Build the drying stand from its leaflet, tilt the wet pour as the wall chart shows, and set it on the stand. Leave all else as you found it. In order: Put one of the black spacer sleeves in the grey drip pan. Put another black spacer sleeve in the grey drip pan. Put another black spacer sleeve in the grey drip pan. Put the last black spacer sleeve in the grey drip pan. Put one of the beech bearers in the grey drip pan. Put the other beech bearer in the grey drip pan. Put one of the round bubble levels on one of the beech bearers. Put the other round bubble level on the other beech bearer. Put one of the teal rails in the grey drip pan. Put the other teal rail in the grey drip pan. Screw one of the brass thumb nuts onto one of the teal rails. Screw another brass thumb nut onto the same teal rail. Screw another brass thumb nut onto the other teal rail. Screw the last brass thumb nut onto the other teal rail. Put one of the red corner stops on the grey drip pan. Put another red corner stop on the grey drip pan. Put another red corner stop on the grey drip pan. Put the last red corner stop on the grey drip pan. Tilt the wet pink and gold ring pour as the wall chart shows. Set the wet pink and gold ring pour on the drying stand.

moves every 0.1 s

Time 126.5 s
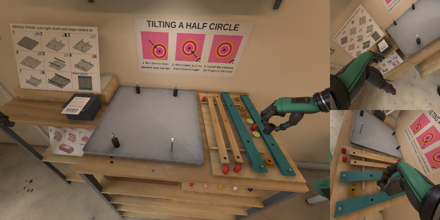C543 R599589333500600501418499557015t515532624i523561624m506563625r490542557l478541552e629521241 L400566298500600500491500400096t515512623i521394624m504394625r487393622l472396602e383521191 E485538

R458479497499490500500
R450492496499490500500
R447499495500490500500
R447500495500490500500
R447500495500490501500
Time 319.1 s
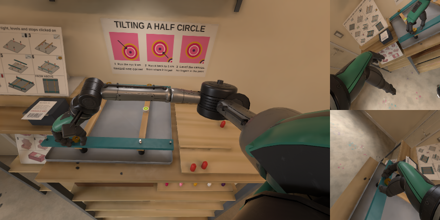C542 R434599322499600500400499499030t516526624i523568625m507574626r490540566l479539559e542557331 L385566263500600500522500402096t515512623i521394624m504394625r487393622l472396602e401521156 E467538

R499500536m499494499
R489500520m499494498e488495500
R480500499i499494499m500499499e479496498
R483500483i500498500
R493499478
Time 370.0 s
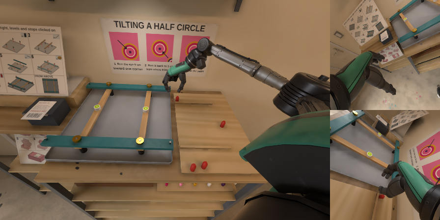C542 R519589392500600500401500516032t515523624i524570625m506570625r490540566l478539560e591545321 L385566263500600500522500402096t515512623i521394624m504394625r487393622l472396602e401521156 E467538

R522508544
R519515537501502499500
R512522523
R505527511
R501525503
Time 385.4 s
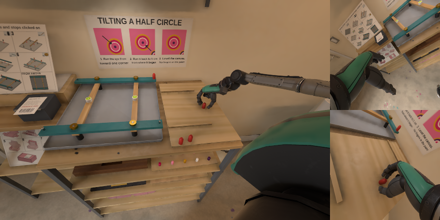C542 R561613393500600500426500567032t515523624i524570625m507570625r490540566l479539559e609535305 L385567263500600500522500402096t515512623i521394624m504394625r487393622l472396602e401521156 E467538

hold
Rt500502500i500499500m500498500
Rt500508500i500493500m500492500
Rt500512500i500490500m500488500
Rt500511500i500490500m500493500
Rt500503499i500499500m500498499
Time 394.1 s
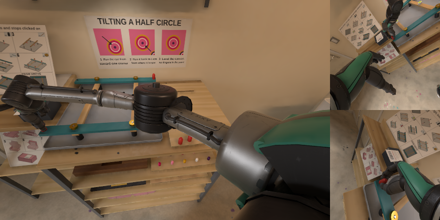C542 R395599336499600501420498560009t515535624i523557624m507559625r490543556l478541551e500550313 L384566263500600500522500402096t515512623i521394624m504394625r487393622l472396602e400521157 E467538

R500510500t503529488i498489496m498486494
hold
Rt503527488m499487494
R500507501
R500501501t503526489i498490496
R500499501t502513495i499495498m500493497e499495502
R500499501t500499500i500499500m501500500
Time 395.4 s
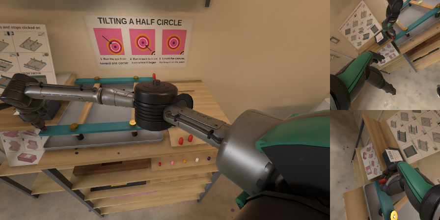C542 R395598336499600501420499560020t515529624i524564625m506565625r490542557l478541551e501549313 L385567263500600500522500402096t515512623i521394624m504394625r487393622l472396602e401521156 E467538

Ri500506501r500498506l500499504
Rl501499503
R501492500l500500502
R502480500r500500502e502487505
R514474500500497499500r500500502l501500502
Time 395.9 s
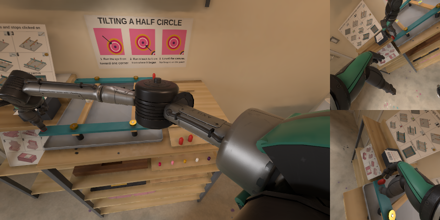C542 R396595336499600501420499560032t515523624i524570625m506570625r490540563l478539557e501547314 L385567263500600500522500402096t515512623i521394624m504394625r487393622l472396602e401521156 E467538

R535480500500490499500r500500502l501500502
R551489500499485499500r500500502
R557496501499483499500r500500502l500500502
R558499501499483499500e559506525
R558500500499483499500e560504519
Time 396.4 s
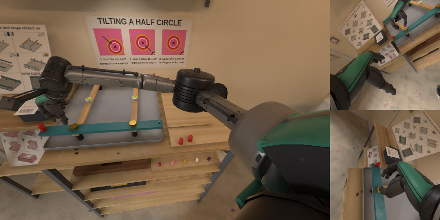C542 R419589336500600501408499540032t515523624i524570625m506570625r490540566l478539560e527548329 L384567263500600500522500402096t515512623i521394624m504394625r487393622l472396602e401521156 E467538

R557500499499486499500e558502513
R557500499499491499500
R558501500
R558500500
R558501500
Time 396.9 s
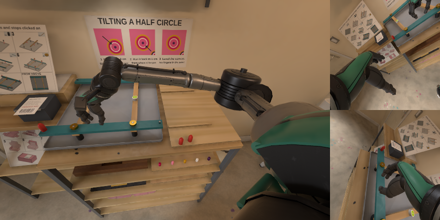C542 R449589336500600501404500527032t515523624i524570625m506570625r490540566l478539560e558549333 L384567263500600500522500402096t515512623i521394624m504394625r487393622l472396602e401521156 E467538

R558500500
R558501500
R557500500
R557500500
R558500500
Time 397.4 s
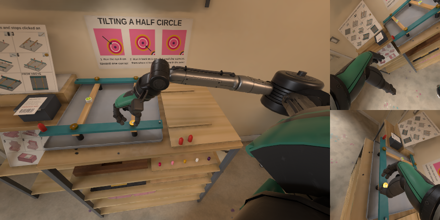C542 R476589336500600501404500527032t515523624i524570625m506570625r490540566l478539560e587545324 L384567263500600500522500402096t515512623i521394624m504394625r487393622l472396602e401521156 E467538

R558500500
R558500500
R557500500
R557501500
R555504500e531478452
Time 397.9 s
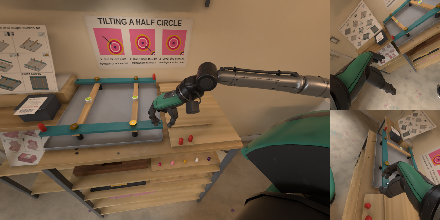C542 R506589336500600501404500527032t515523624i524570625m506570625r490540566l478539560e611532302 L384567263500600500522500402096t515512623i521394624m504394625r487393622l472396602e401521156 E467538

R551509501
R538517501
R522526500
R508528501
R502523501
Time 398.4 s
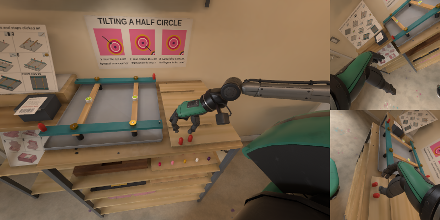C542 R525599336501600500404500527032t515523624i524570625m506570625r490540566l478539560e618526290 L384567263500600500522500402096t515512623i521394624m504394625r487393622l472396602e401521156 E467538

R500514500
hold
R500501500
hold
hold
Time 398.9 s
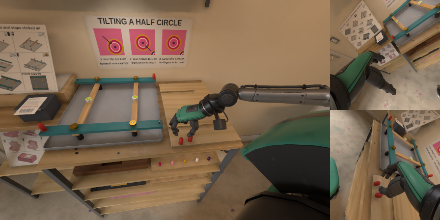C542 R526603336501600500404501527032t515523624i524570625m506570625r490540566l478539560e617527291 L384567263500600500522500402096t515512623i521394624m504394625r487393622l472396602e401521156 E467538

hold
R500508499500499500500
R500517499
R501520499
R501518499
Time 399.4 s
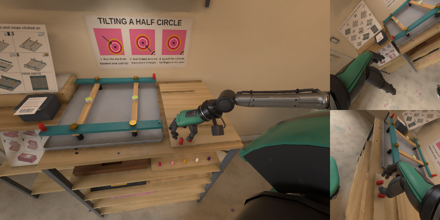C542 R526609336501600500403501526032t515523624i524570625m506570625r490540566l478539560e616528293 L385567263500600500522500402096t515512623i521394624m504394625r487393622l472396602e401521156 E467538

R500514500
R500511500
R500506500
hold
hold
Rt500502500i499497500m500498500
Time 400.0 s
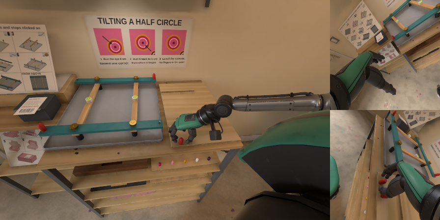C542 R526613336501600500403501526032t515523624i524570625m506570625r490540566l478539560e616529295 L384567263500600500522500402096t515512623i521394624m504394625r487393622l472396602e401521156 E467538

Rt500507500i499491500m500492500
Rt500511500i500488500m500489500
Rt500510500i500494499m500490500
Rt500503500i500496499m500495500
Rt500499500m500500499
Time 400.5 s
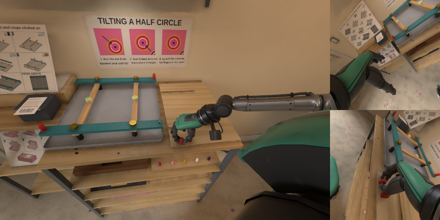C542 R526613336501600500403501526013t515532625i524559625m506560626r490540566l478539560e616529295 L384567263500600500522500402096t515512623i521394624m504394625r487393622l472396602e401521156 E467538

Rt501504498i499496499m500498498r500500498l501500499
Rt501510497i499495499m500497498r500500497l501500497
Rt501509497r500500497
Rt500506498r500500497l501500497
Rt500505499r500500497
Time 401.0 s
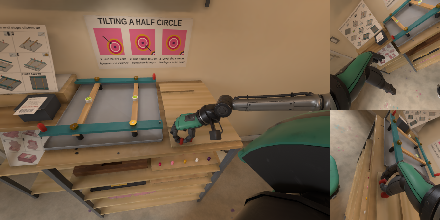C542 R526613336501600500403501526011t515533623i524558625m506560625r490540562l479539556e616529295 L385567263500600500522500402096t515512623i521394624m504394625r487393622l472396602e401521156 E467538

Rr500500497l500500498
Rr500500497l500500498
R500498500
R500489500501499501500i500497499r500501497l500501498
R500477500501498501500
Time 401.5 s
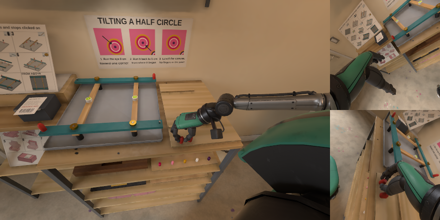C542 R526610336500600501403500525012t515532624i524558625m506559625r490540558l479540553e616528294 L385567263500600500522500402096t515512623i521394624m504394625r487393622l472396602e401521156 E467538

R500465500500497500500t501507498l500501498
R499457500500497500500
R493455504500497501500t501508498i499496499m500496499r500501499l500501499
R486458509t501508498i499495499
R474471516t501510497r500501499
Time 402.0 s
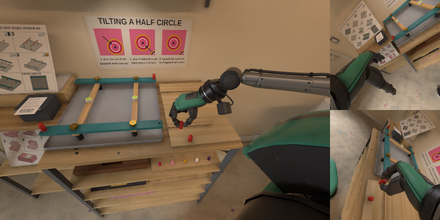C542 R522589339499600502402499521011t515533624i524557626m506559625r490542557l478541551e617526291 L384567263500600500522500402096t515512623i521394624m504394625r487393622l472396602e401521157 E467538

R465485522t501508498r500501499
R462496523t501507499i499496499m500497499r499502499
R465502522t501507498
R474508516t501508497m500496498
R483514510t502510497i499495498m500495498
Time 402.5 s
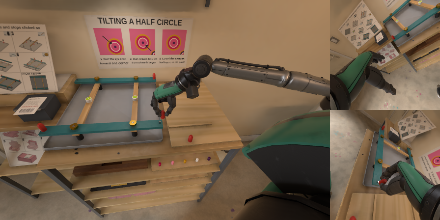C542 R505589348500600500402499521011t515533624i524558626m506559625r489543556l478542551e606536309 L385567263500600500522500402096t515512623i521394624m504394625r487393622l472396602e401521156 E467538

R492516505i498494498
R497514501t501506499i499496499m500497499
R501509500
Ri499496498
R500500500t501507498
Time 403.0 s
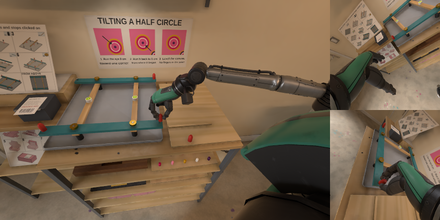C542 R503594349499600501402499521011t515532624i524557626m507559625r489543556l478542551e604538311 L384567263500600500522500402096t515512623i521394624m504394625r487393622l472396602e401521156 E467538

hold
hold
hold
R500501500
R498503500
R497504500
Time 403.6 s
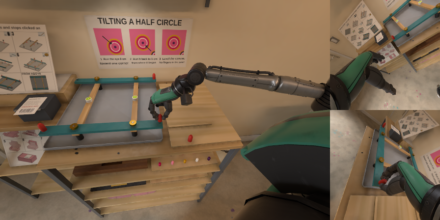C542 R503595349499600501402499521011t515533624i524558625m507559625r489543556l478542551e604538311 L384567263500600500522500402096t515512623i521394624m504394625r487393622l472396602e401521156 E467538

R498503500
R499502500
hold
R500501499
R500501498
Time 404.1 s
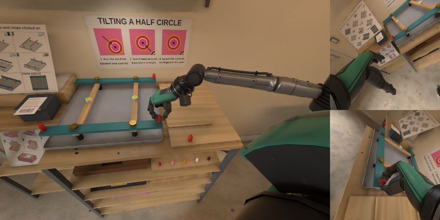C542 R502596349499600501402499521011t515533624i524558625m507559625r489543556l478542551e603538312 L384567263500600500522500402096t515512623i521394624m504394625r487393622l472396602e401521156 E467538

R501501499
R501501500
hold
R501500501
R500500501
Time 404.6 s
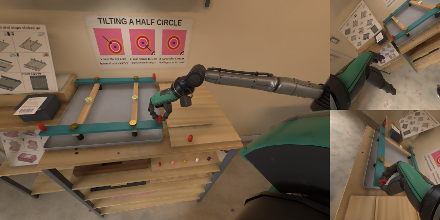C542 R503596349499600501402499521011t515533624i524558625m507559625r489543556l478542551e604538312 L385567263500600500522500402096t515512623i521394624m504394625r487393622l472396602e401521156 E467538

R499501500
hold
hold
hold
R500501500t501513496i499494498m499494497r500499501
R500504500t502520493i498490497m499490496
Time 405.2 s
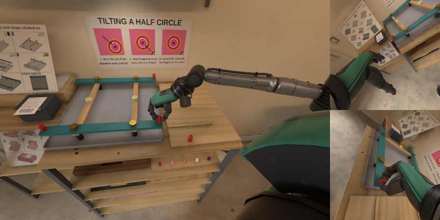C542 R503597349499600501402499521011t515533624i524558625m506559625r490543556l478542551e603539312 L384567263500600500522500402096t515512623i521394624m504394625r487393622l472396602e401521156 E467538

R500507500t502522492i498490496m499490495
R500507500i498489496m500489495r500501500
R500507501r500501499
R500508500t503524490
R500508500t503526489i497489496m499488495
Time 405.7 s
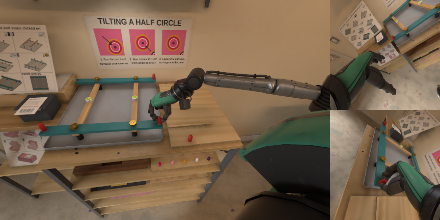C542 R502599350499600502402498521009t515534624i524556625m507558624r490543556l478542551e603539312 L384567263500600500522500402096t515512623i521394624m504394625r487393622l472396602e401521157 E467538

R500509500499500499500t503527488i497488495m499487494
Rt503527489
Rt503526490m499488495
Ri497489496
Rt502525490i497490496m499489495
Rt502523491i497491497m499490496
R500505500t502522492m499491496
